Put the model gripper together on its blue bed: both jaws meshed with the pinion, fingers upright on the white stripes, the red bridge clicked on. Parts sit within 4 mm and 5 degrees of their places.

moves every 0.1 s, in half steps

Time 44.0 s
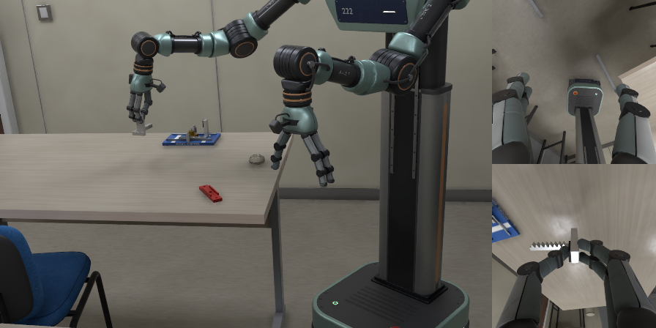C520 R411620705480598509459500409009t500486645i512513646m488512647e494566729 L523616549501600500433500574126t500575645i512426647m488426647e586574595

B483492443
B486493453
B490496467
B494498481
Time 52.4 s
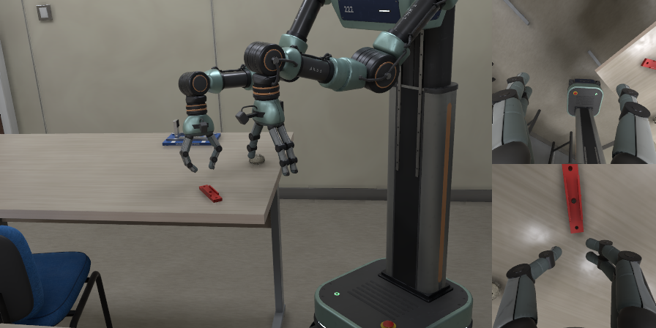C520 R462644644503598483407496465036t500473646i512526647m488526647e526585699 L510616566500600500443500582126t500575645i512426647m488426647e577574606

R524506425492490498500
R520504445494492498500
R515502463496494498500
R507500482
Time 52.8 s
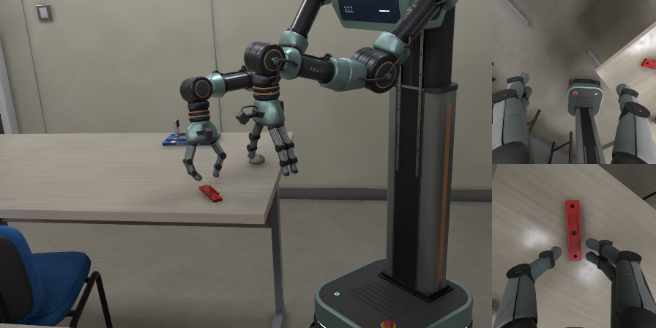C520 R466645631505598479409496459036t500473646i512526647m488526647e526581691 L510616566500600500443500582126t500575645i512426647m488426647e577574606

R504498494
R502498500
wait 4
R500498504
hold
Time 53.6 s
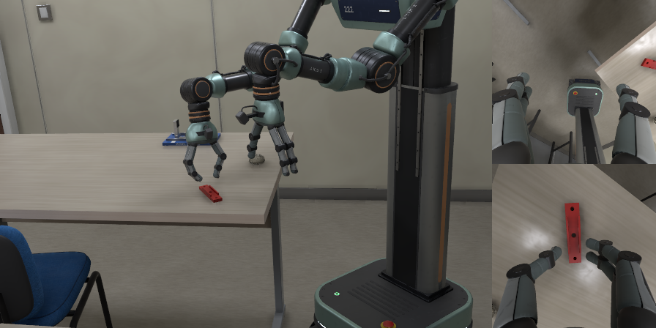C520 R466646630506598479409496459036t500473646i512526647m488526647e526581691 L510616566500600500443500582126t500575645i512426647m488426647e577574606

hold
hold
R500514500
R500528500
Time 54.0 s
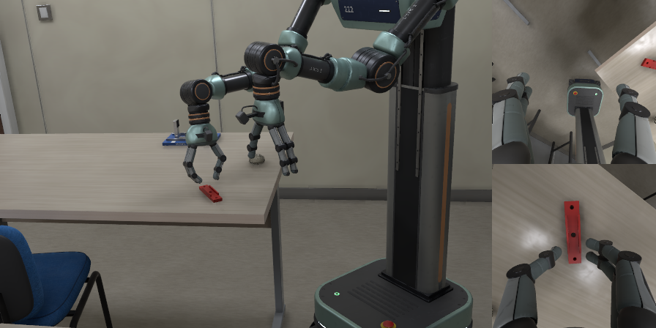C520 R466648630506598479409496459036t500473646i512526647m488526647e526581690 L510616566500600500443500582126t500575645i512426647m488426647e577574606

R500528500
R500524500
R502522502
R502518502
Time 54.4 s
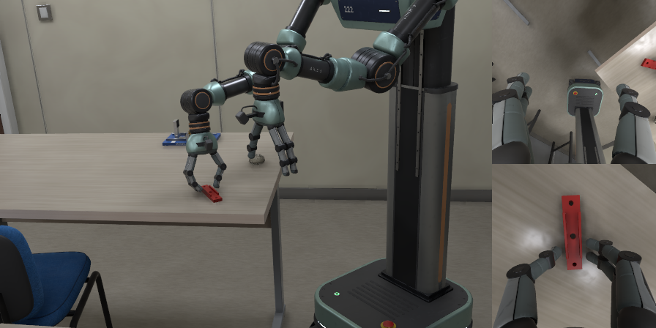C520 R465654630506598479409496459036t500473646i512526647m488526647e524580690 L510616566500600500443500582126t500575645i512426647m488426647e577574606

R502508502
hold
hold
Rt500506500i500495500m500494500
hold
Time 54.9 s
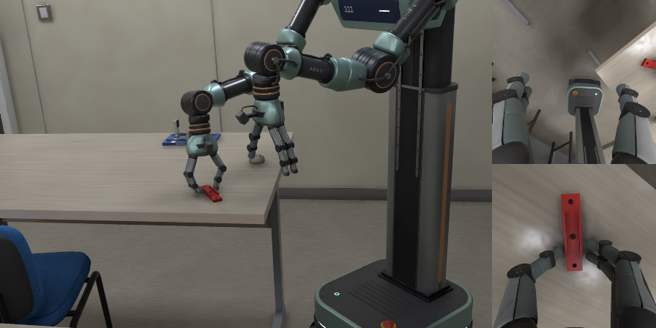C520 R465654630505598479409496459032t500475646i512524647m488524647e524579690 L510616566500600500443500582126t500575645i512426647m488426647e577574606

hold
Rt500506500i500495500m500494500
Rt500506500i500495500m500494500
Rt500503500i500495500m500494500
Rt500506498i500496499m500495498
Rt500516493i500488496m500487495
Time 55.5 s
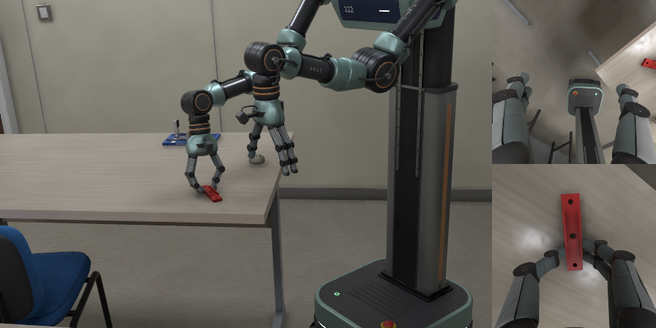C520 R465654630505598479409496459022t500480646i512519647m488519648e524579690 L510616566500600500443500582126t500575645i512426647m488426647e577574606

Rt500526487i500481492m500480491
Rt500527486i500479491m500478491
R502490502498500500500t500527486i500478491m500477491
R502472504498498500500
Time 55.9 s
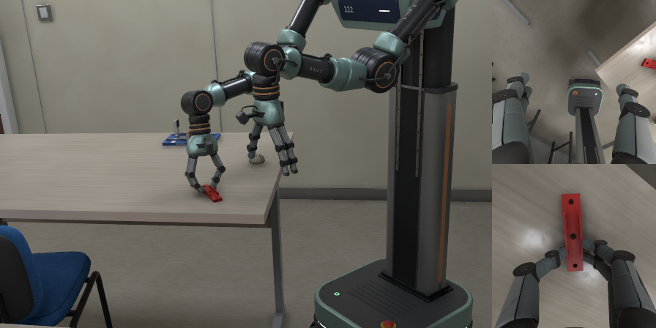C520 R465654630506598479409496459019t500482645i512519647m488519647e524580690 L510616566500600500443500582126t500575645i512426647m488426647e577574606

R497458522500486500500
R490456548500468500500
R484464575500452500500
R483474591500444500500
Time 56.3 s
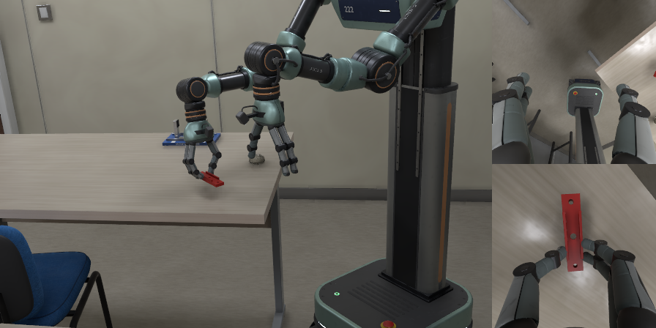C520 R464646640510597480420496440019t500482645i512519647m488519647e524582697 L510616566500600500443500582126t500575645i512426647m488426647e577574606

R481480595500442500500
R481482597500442500500
R481484597500442500500
R481484597500440500500
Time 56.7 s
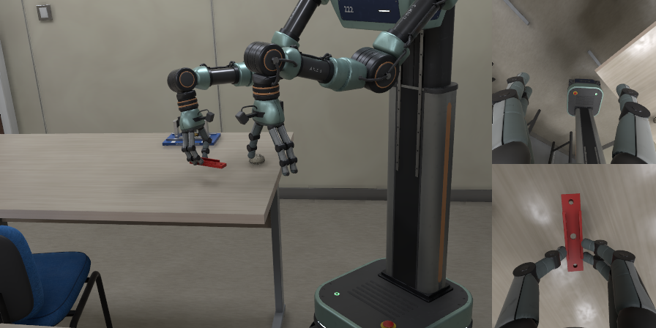C520 R459642661517597486453495412019t500482645i512519647m488519647e519583709 L510616566500600500443500582126t500575645i512426647m488426647e577574606

R481482597502440500500
R481482599502440500500
R481482597500442500500
R483482597500442500500
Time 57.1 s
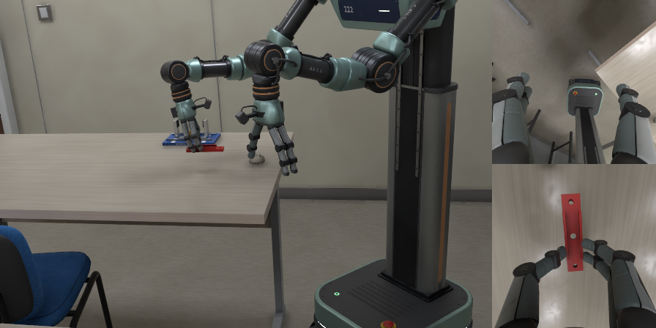C520 R455639682521598495496495400019t500482645i512519647m488519647e514581721 L510616566500600500443500582126t500575645i512426647m488426647e577574606

R483482595500442500500
R483482597500440500500
R483484597500440500500
R483484595500442502500
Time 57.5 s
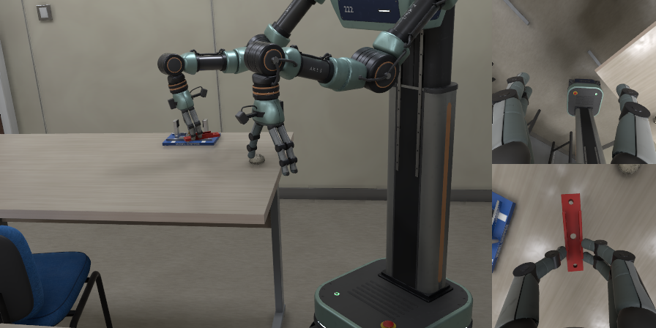C520 R451636701522598503535495406019t500482645i512519647m488519647e512579732 L510616566500600500443500582126t500575645i512426647m488426647e577574606

R483482595502442502500
R483482597502440500500
R483482597500440500500
R485482597500442500500
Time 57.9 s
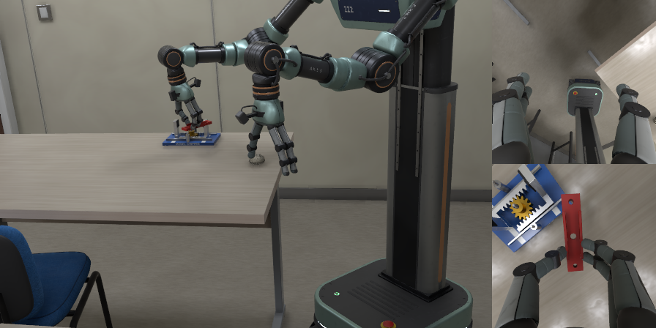C520 R447633725517598513575496434019t500482645i512519647m488519647e511575745 L510616566500600500443500582126t500575645i512426647m488426647e577574606

R485486597500442502500
R485494595500442502500
R489510578502450500500
R492528560502458500500
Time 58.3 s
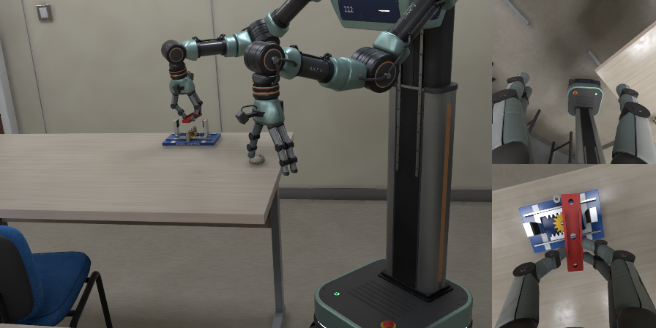C520 R443633745510598519595496470019t500482645i512519647m488519647e513570758 L510616567500600500443500582126t500575645i512426647m488426647e577574606

R495536536500474500500
R499532516500488502500
R500520504
R504506500
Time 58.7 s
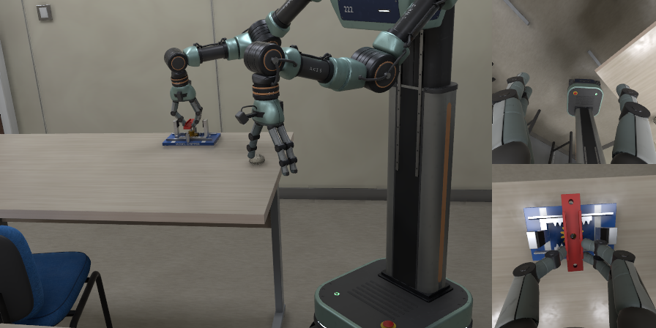C520 R442639750507598520598496483019t500482645i512519647m488519647e514570758 L510616566500600500443500582126t500575645i512426647m488426647e577574606

Rt500526487i500478490
hold
hold
hold
hold
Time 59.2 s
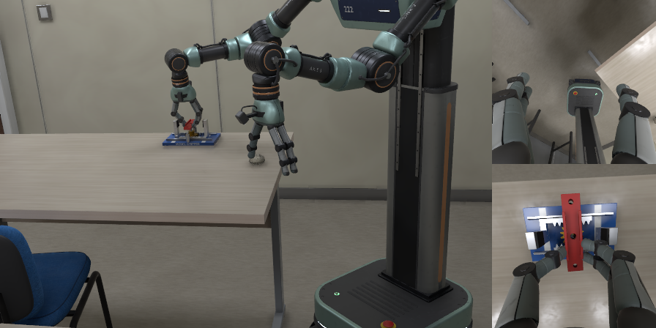C520 R442640750507598520598496483019t500482645i512519646m488519647e514571758 L510616566500600500443500582126t500575645i512426647m488426647e577574606

R504496498
hold
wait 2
R500502500500502498500t500530484i500474488m500474488
R496508500t500531484m500473488
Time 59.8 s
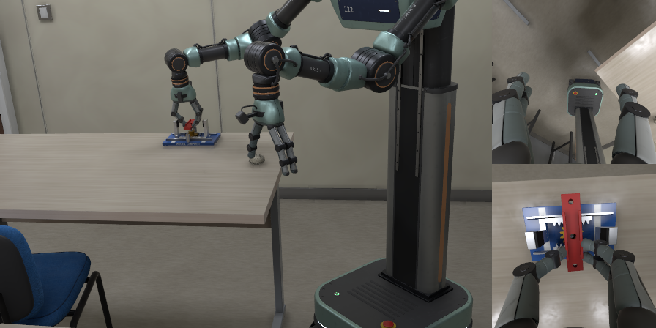C520 R442640750508598520598496482019t500482645i512519646m488519647e514571757 L510616566500600500443500582126t500575645i512426647m488426647e577574606

R498510498
R502508498500500500500i500473487
R504510500
R502510500
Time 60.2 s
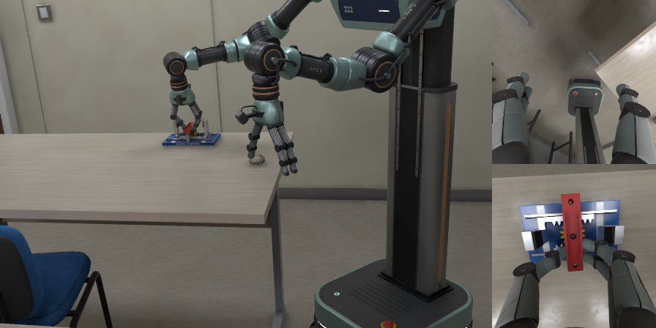C520 R441643749509598520598495482019t500482645i512518646m488519647e513571755 L510616566500600500443500582126t500575645i512426647m488426647e577574606

R502512500
R504514500
R504514500
R504520500
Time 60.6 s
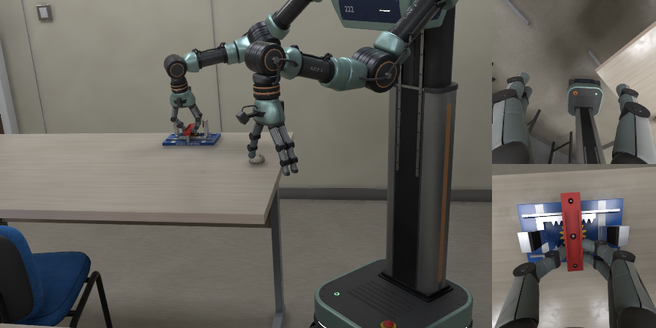C520 R441645749508598520598496482019t500482645i512518646m488518647e513572754 L510616566500600500443500582126t500575645i512426647m488426647e577574606

R504524500
R504526500t500532482i500475489
hold
R504524500
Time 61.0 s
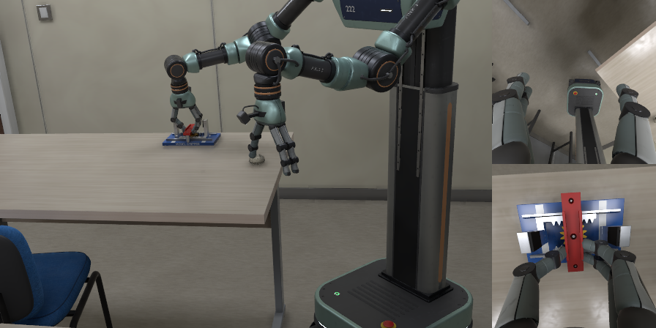C520 R441645749508598520598496482019t500483644i512519646m488519646e512572753 L510616566500600500443500582126t500575645i512426647m488426647e577574605

R504512500
R506502500
R506494500
R504488498
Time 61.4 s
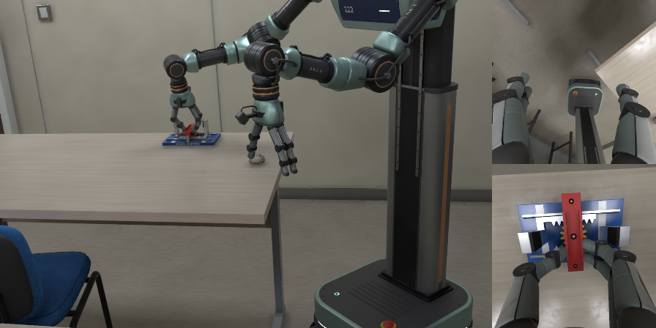C520 R441645749509598520598495482019t500483644i512519646m488519647e513572754 L510616566500600500443500582126t500575645i512426647m488426647e577574605

R504488498
R504488498
hold
R504488498
hold
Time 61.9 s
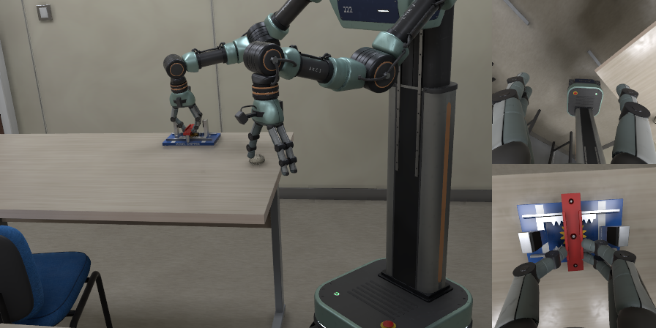C520 R441645749509598520598495482019t500483645i512519646m488519647e513572755 L510616567500600500443500582126t500575645i512426647m488426647e577574606

hold
Rt500517493i500486496m500486495
Rt500501500i500499500m500499500
Rt500499500i500501500m500501500
Rt500498500i500503500m500503500
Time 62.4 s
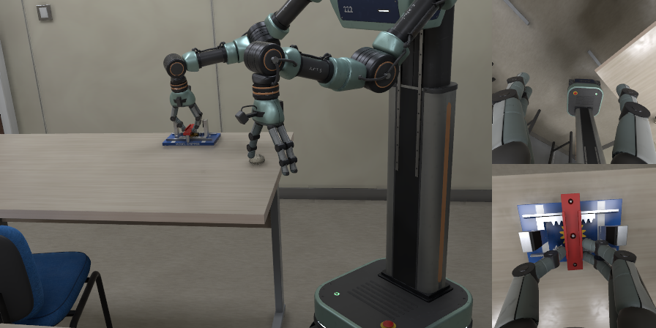C520 R441644749508598520598495482023t500480646i512520647m488521647e513572755 L510616566500600500443500582126t500575645i512426647m488426647e577574606

Rt500498499
Rt500499499
Rm500501500
hold
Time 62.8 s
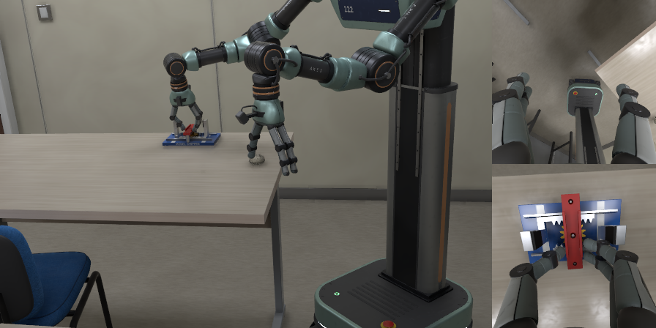C520 R441643749508598520598495482026t500478645i512522647m488522647e513572755 L510616566500600500443500582126t500575645i512426647m488426647e577574606

R504490500t500499501m500501500
R504478500t500498501
R502460500
R502440500
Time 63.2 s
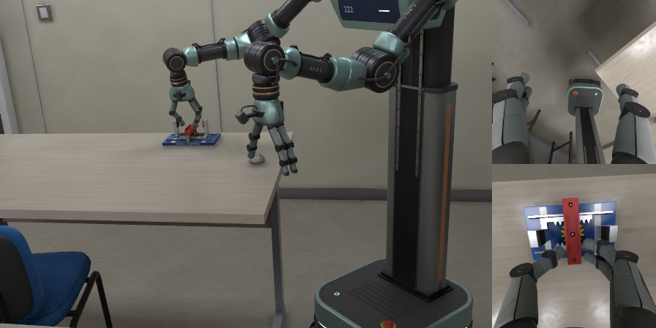C520 R441638749508598520598495482028t500477646i512522647m488523647e513570757 L510616566500600500443500582126t500575645i512426647m488426647e577574606

R506424498t500499500i500501500
R512414490
R521418477
R533426463
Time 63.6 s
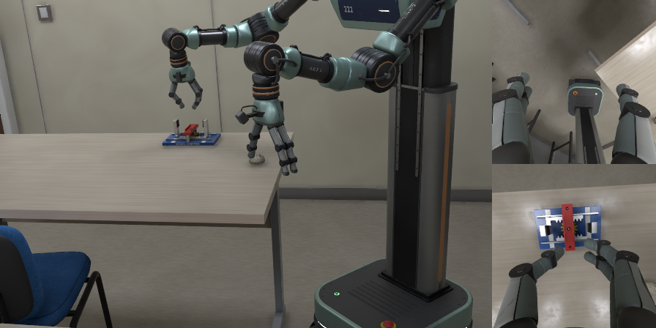C520 R444621746508598520598496482029t500476646i512523647m488523647e513565764 L510616567500600500443500582126t500575645i512426647m488426647e577574606

R541444457
R541458457
R533472465
R523480473
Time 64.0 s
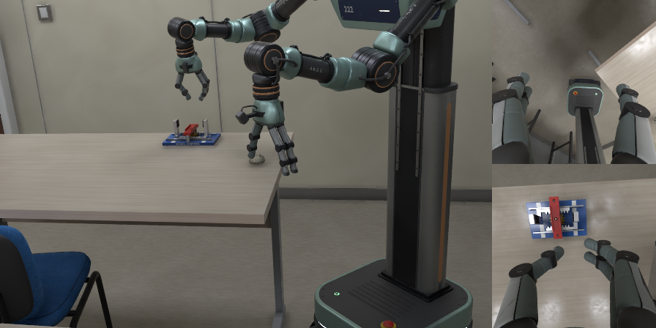C520 R451613737508598520598496482030t500476646i512523647m488523647e514563767 L510616566500600500443500582126t500575645i512426647m488426647e577574606

R515488483
hold
hold
hold
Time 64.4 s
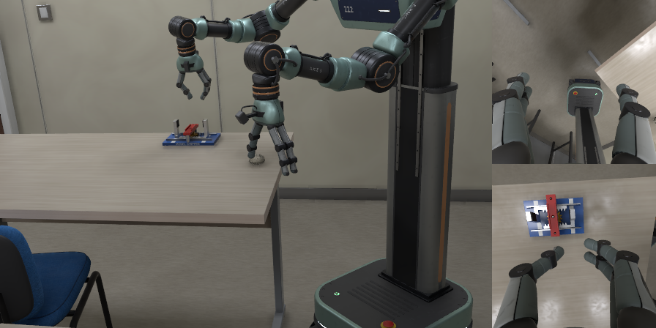C520 R452612736508598520598495482030t500476646i512523647m488523647e514563767 L510616566500600500443500582126t500575645i512426647m488426647e577574606

hold
hold
hold
hold
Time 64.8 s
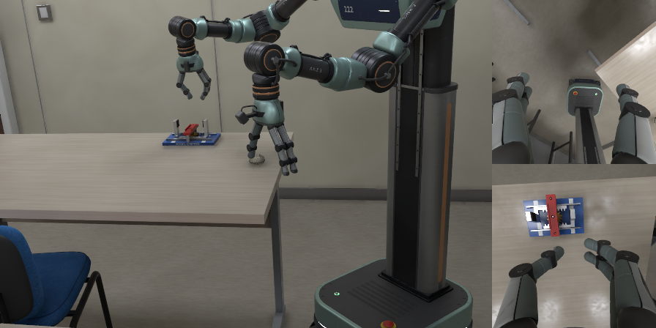C520 R452612736509598520598495482030t500476646i512523647m488523647e514563767 L510616566500600500443500582126t500575645i512426647m488426647e577574606

hold
hold
hold
hold
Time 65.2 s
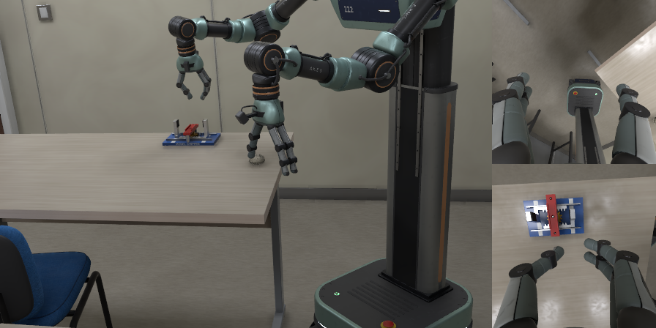C520 R452612736509598520598495482030t500476646i512523647m488523647e514563767 L510616566500600500443500582126t500575645i512426647m488426647e577574606

done
